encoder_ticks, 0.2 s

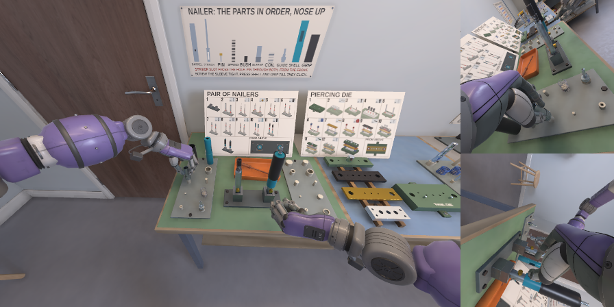R joints 85 70 -99 127 -108 -8 87, 434 -89 886, 86 37 -34, -40 92 0, 12, tips 15 28 124, 15 66 125, 6 43 74, -10 40 66. L joints 99 61 -85 88 110 -51 -52, 528 243 858, 0 0 -100, -40 92 0, 11, tips 15 -33 125, 24 -56 125, 7 -60 126, -10 -40 59. Torso joints 408. Base. Head 10 42. Camera 177 15 1295, 73 13 -67, 17 -99 0
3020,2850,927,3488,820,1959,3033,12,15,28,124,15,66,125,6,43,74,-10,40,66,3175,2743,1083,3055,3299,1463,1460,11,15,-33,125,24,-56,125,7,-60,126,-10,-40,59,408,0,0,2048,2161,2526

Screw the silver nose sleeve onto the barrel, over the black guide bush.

3020,2849,926,3488,819,1958,3034,12,15,28,124,15,66,125,7,43,74,-10,40,66,3223,2757,1094,3113,3270,1433,1556,0,16,-42,122,23,-53,124,6,-54,124,-10,-41,58,408,0,0,2048,2160,2526
